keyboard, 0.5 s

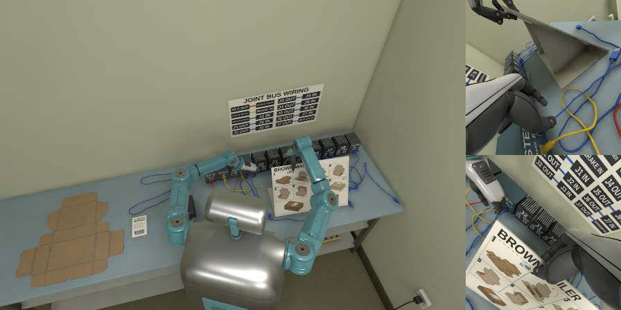R 251 1244 916, 6 94 -34, -14 35 93, 0, tips 15 36 124, 18 48 125, 6 43 72. L 29 1382 959, 0 100 2, -98 0 -22, 15, tips 15 -26 124, 15 -68 125, 6 -43 74. Base. Camera 1492, -4 78 63, 100 5 0

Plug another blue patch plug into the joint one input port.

R> d5 s15 thumb 1 3 -2 index 1 -3 -2 middle 0 0 -4 L> x1
